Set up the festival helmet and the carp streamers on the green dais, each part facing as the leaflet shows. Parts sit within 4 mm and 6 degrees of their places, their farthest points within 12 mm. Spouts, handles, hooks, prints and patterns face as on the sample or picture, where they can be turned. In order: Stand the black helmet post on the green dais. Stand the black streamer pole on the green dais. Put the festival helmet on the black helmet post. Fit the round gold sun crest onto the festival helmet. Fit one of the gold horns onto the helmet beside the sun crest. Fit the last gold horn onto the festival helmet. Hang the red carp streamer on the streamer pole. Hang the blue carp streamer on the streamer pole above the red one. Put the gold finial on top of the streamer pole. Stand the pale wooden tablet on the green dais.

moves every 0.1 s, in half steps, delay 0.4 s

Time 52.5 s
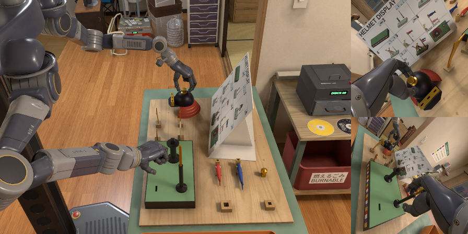C539 R477697429531594512555472578032t515523624i524570625m506570625r490541566l479539560e414614345 L501713562499600495403500524031t515476624i524430626m506430625r490460566l479461560e399658579

Lt500496500i500506500m501505500
Lt500496500i500502500m500502500
Lt500499499i500502499
Lt500493498i499504498m500503498r500500499l500500499
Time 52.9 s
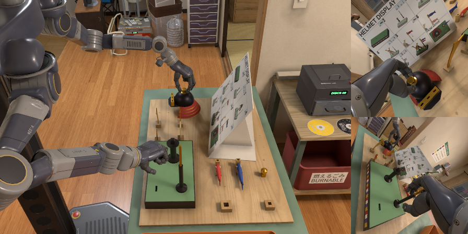C539 R477697429531594512555472578032t515523624i524570625m506570625r490541566l479539560e414614345 L501713562499600495403500524019t515471624i524437626m506437625r490460566l479461560e399658579

Lt501488496i499507497m500506497r500500497l500500497
Lt501486496i498508498m500508497
Lr500500497l501500497
Lr500500497l501499497
hold
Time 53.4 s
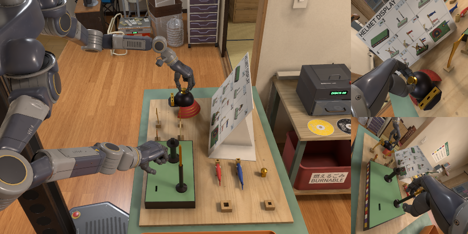C539 R477697429531594512555472578032t515523624i524570625m506570625r490541566l479539560e414614345 L501713562499600495403500524014t515469624i524440625m506438625r490460565l479461559e399658579

Li499506498r500500497l500500498
Lr500500497l500500498
L500490500
L500476500r500499498l500499498
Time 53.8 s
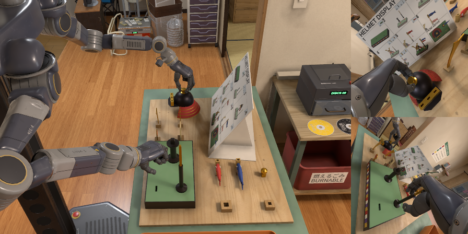C539 R477697429531594512555472578032t515523624i524570625m506570625r490541566l479539560e414614345 L501713562499600495403501524014t515469624i523441626m506439626r490460561l479460555e399658579

L500458500
L498446501t502486496i499509497r500499498
L496430499
L497416499r499499499l500499499e508464523
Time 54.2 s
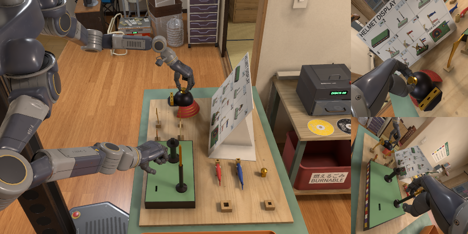C539 R477697429531594512555472578032t515523624i524570625m506570625r490541566l479539560e414614345 L501712562499600495403500524012t515468624i524440626m506442625r490460558l479460553e399658579

L498404501e511456526
L498398501e515454525
L497396492500502500500t503487496i498509497r500498499l500499499e517454524
L497400478e522454520
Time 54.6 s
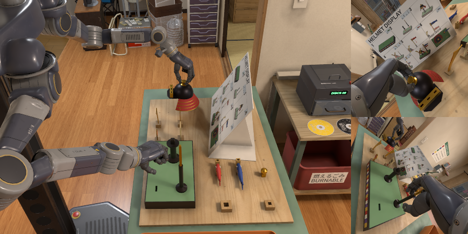C539 R477696429531594512555472578032t515523624i524570625m506570625r490541566l479539560e414614345 L501698562499600495403501524011t515467624i524440626m506442624r490459557l479459552e399652583

L494418456e523464511
L488446428e524480502
L486472408498502501500e526492495
R497500499 L485490399e532498489
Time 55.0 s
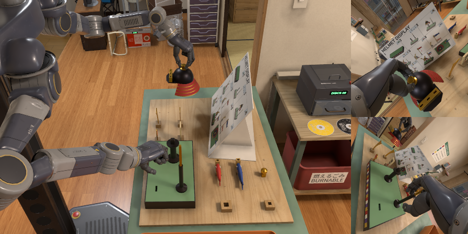C539 R477697429531594512555472578032t515523624i524570625m506570625r490541566l479539560e414614345 L501676560499600495403500525011t515467624i524440626m506442624r490457556l478458551e402643588

L484496396500502500500e537502485
L484498396500504500500e542504481
L484496398e549500477
L484496398i498510497m500502499e554498473
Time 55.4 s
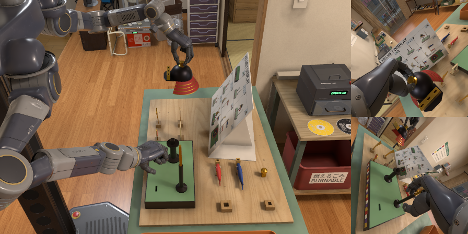C539 R477697429531594512555472578032t515523624i524570625m506570625r490541566l479539560e414614345 L498669542499600494403500526011t515467624i524440626m506442624r490457556l478458551e408640588

L484496396498502501500e559498468
L484498398e561498462
L484496398500502500500e563498455
L484496398499502498500e563496449
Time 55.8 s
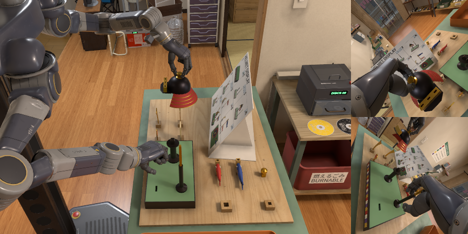C539 R477697429531594512555472578032t515523624i524570625m506570625r490541566l479539560e414614345 L496669519499600495404500527011t515467624i524440626m506442624r490457556l478458551e418641583

L484496398499502498500e563494443
L483496398500502500500e563492437
L484500404498502501500e555494433
L486506410e546498436
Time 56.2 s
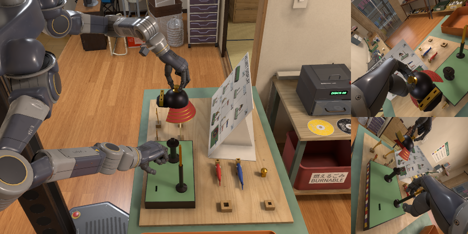C539 R477697429531594512555472578032t515523624i524570625m506570625r490541566l479539560e414614345 L493669496499600494404500529011t515467624i525440626m507442624r490457556l478458551e432640573

L488518432500502500500
L491532461
L495542485
L495546497
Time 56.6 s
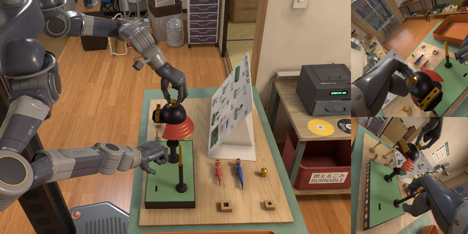C539 R477697428531594513555472578032t515523624i524570625m506570625r490541566l479539560e414614345 L490670474498600494405500530011t515467624i525440626m507442624r490457556l478458551e444639559

L496544501
L497536503t503487496i497511496m499502500e489514504
L497522503e493506504
L498508501e499502503
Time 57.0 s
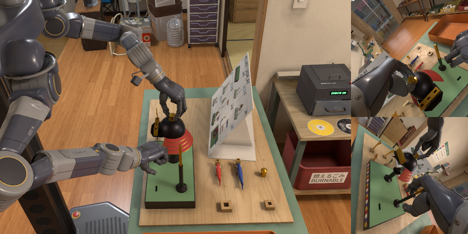C539 R477697429531594513555472578032t515523624i524570625m506570625r490541566l479539560e414614345 L490679468498600494405500531011t515467624i525440626m507442624r490457556l478458551e445644555

hold
hold
hold
hold
